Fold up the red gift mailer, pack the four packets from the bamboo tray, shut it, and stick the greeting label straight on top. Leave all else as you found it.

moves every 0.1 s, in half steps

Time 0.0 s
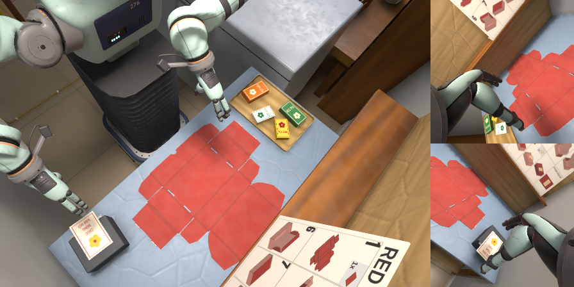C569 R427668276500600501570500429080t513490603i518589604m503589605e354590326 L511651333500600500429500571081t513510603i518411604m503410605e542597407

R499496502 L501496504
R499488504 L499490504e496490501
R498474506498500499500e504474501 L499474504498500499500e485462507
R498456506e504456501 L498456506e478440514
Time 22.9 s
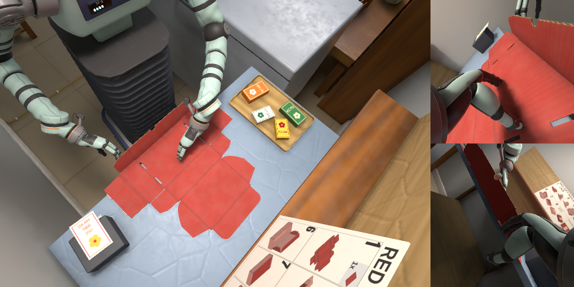C569 R429726320535588468587457477054t513506605i518572605m503572605e342681386 L496723329500600497551503586081t513510602i518411604m503410605e518678421

R504500488e508506496
R515498466e517514475
R526496449500498500500e524520458
R536492447
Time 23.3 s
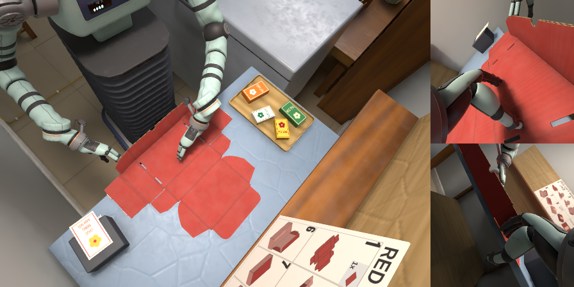C569 R433725313535588468588457478054t513506605i518572605m504572605e345683380 L496723329500600497551503586081t513510602i518411604m503410605e518678421

R542484454505500504500
R542476470511500512500 Lm501501502
R542470483516500518500
R542470493520500524500
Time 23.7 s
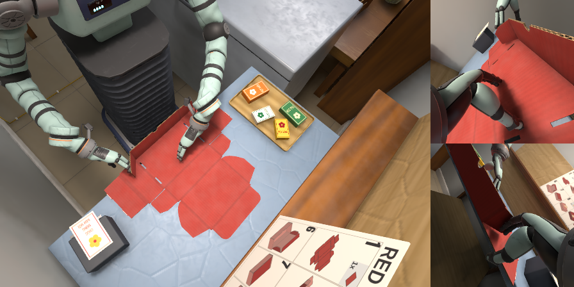C569 R441720308526594477591468475053t513506605i518571605m503572605e355689372 L496723329500600497551503586081t513510602i518411604m503410605e518678421

R541474500523502526500
R542478506523502526500e557516451
R541482513524500525500e557512451
R538486520524500525500i500501500
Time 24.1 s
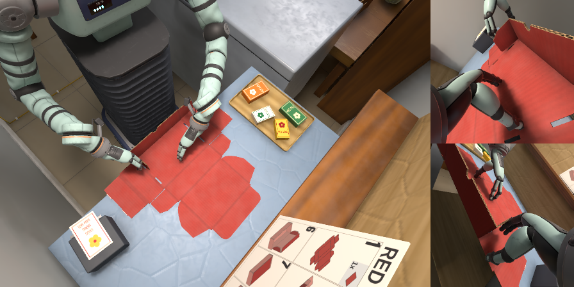C569 R450716311508599493595491471053t513506605i517572605m503572605e367692362 L496723329499600497551503586081t513510602i518411604m504410605e518678421

R534492531519500521500
R527500543508500512500i501502500
R517506552
R504510555
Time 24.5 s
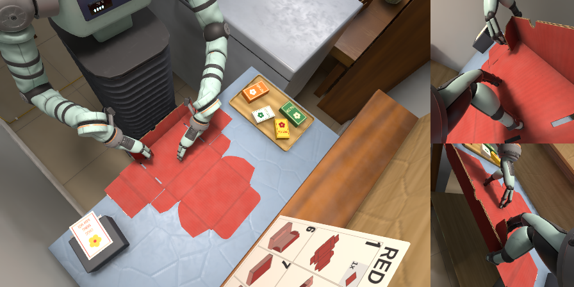C569 R454716321500600499595500470054t513506605i518573605m503572605e373694361 L496723329499600497551503586081t513510602i518411604m504410605e518678421

R498510544503500500500 Lt499496500
R498506522
Lm500501501
Ri500499500 Lt499496501
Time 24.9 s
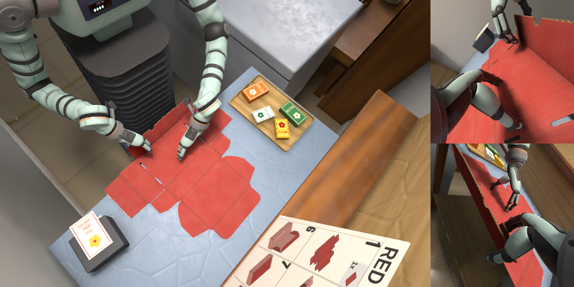C569 R454717326500600500595500470054t513506605i518574605m503572605e372694366 L496723329499600497551503586081t513510602i518411604m504410605e518678421

hold
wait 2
R500500497
Ri499498499
R498502499
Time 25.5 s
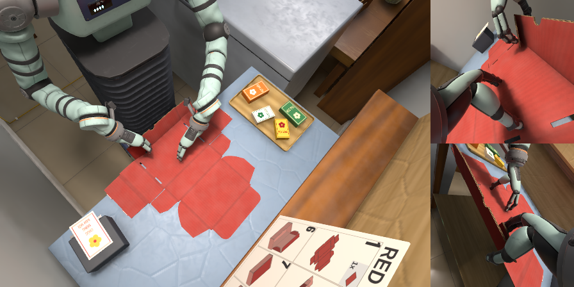C569 R454717326500600500595500470054t513506605i518573605m503572605e371694366 L496723329500600497551503586081t513510602i518411604m503410605e518678421

Lm500501502
Ri500499500
hold
hold
R501496493 L500520503
